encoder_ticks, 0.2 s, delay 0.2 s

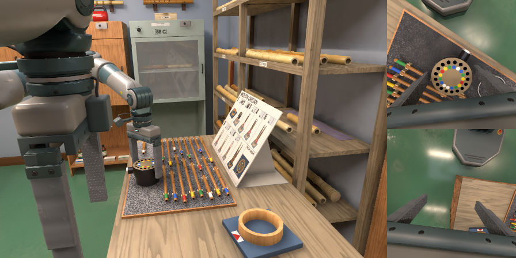R joints 111 50 -88 123 -68 97 -105, 468 -230 278, 0 0 -100, 0 100 0, 128. L joints 105 61 -118 119 -91 73 -83, 510 348 62, 0 0 -100, -64 77 0, 118. Torso joints 616. Base. Camera 567 -526 489, 13 94 -31, 99 -14 -3
3315,2612,1046,3451,1271,3156,858,128,3246,2737,703,3399,1017,2884,1098,118,616,0,0,2048

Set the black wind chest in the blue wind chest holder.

3315,2612,1046,3451,1271,3156,858,128,3246,2736,704,3398,1018,2884,1098,78,616,0,0,2048
